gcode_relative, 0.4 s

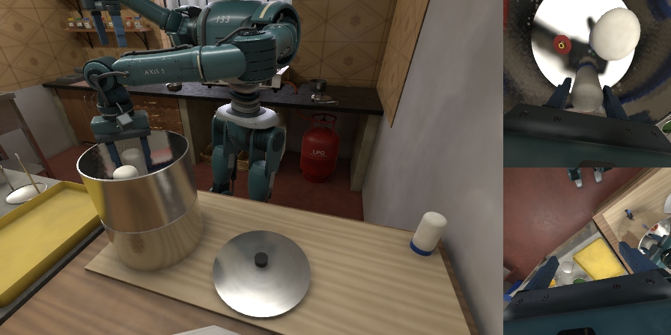R 405 -99 475, 0 0 -100, 0 100 0, 110. L 536 155 230, 0 0 -100, 89 -45 0, 56. Base. Camera 730 724 542, -62 -57 -53, -67 74 -2

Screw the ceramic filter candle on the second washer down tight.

T2 G91 G1 X0.0 Y0.0 Z-0.4 A0.0 B0.0 C0.2 S37.9
